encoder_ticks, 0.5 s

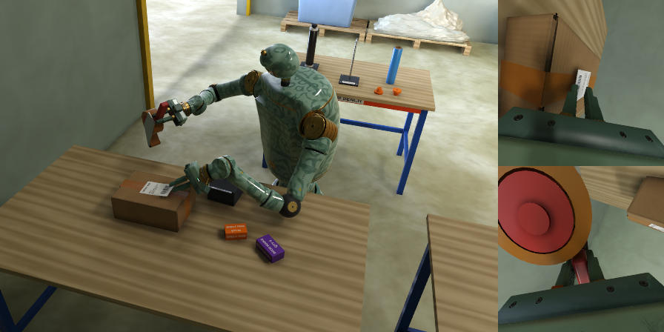R joints 39 60 -31 131 7 -50 -134, 602 -257 230, 98 20 -1, -17 81 -56, 22. L joints 50 22 -30 107 48 -73 115, 669 108 136, 79 -41 -45, 33 -33 88, 14. Torso joints 198. Base. Camera 1107 1372 1149, -42 -71 -57, -87 49 5
2488,2728,1698,3542,2130,1474,524,22,2615,2297,1712,3270,2589,1216,3359,14,198,0,0,2048

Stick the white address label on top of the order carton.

2490,2730,1698,3545,2132,1471,522,1,2616,2344,1720,3333,2647,1144,3404,14,198,0,0,2048
